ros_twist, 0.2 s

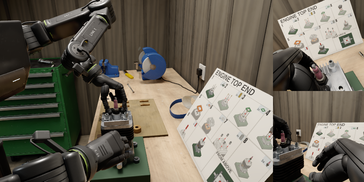R 482 -99 175, -18 76 -63, 79 49 36, 11, tips 13 27 105, 18 51 105, 3 51 105, -10 52 102, -23 53 92. L 458 45 198, 17 -30 -94, -90 -43 -3, 16, tips 13 -19 105, 12 -59 106, 5 -37 62, -8 -34 56, -18 -33 50. Base. Camera 625 -479 462, -18 92 -35, 98 18 -4

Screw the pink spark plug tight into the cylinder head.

right_twist: {linear: {x: 0.001, y: -0.002, z: 0.000}, angular: {x: 0.00, y: 0.00, z: 0.00}}
right_gripper: {position: 0.011}
right_thumb: {thumb_x: 0.000, thumb_y: 0.000, thumb_z: 0.000}
right_index: {index_x: 0.000, index_y: 0.000, index_z: 0.000}
right_middle: {middle_x: 0.000, middle_y: 0.000, middle_z: 0.000}
right_ring: {ring_x: 0.000, ring_y: 0.000, ring_z: 0.000}
right_little: {little_x: 0.000, little_y: 0.000, little_z: 0.000}
left_twist: {linear: {x: 0.000, y: -0.003, z: 0.003}, angular: {x: 0.00, y: 0.00, z: -0.09}}
left_gripper: {position: 0.008}
left_thumb: {thumb_x: 0.001, thumb_y: -0.032, thumb_z: 0.003}
left_index: {index_x: 0.006, index_y: 0.029, index_z: 0.000}
left_middle: {middle_x: 0.000, middle_y: 0.000, middle_z: 0.000}
left_ring: {ring_x: 0.000, ring_y: 0.000, ring_z: 0.000}
left_little: {little_x: 0.000, little_y: 0.000, little_z: 0.000}
cmd_vel: {linear: {x: 0.000, y: 0.000}, angular: {z: 0.00}}
